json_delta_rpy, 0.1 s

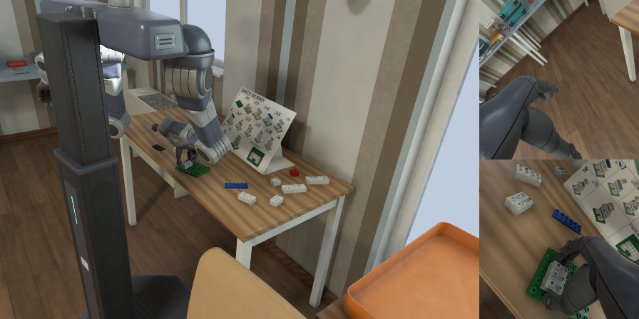R 374 181 26, 0 1 -100, 98 18 1, 53, tips 15 12 124, 24 81 125, 6 80 125, -10 40 62, -22 40 56. L 1 500 266, 0 -1 -100, -17 -99 1, 96, tips 15 12 123, 21 -106 124, 4 -106 125, -13 -107 122, -28 -104 102. Base. Camera -473 -898 765, 66 59 -46, 69 -72 6

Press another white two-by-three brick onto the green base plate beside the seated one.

{"right": {"position": {"x": 0.5, "y": -1.0, "z": 6.2}, "rotation": {"roll": 0.0, "pitch": 0.0, "yaw": 0.2}}}
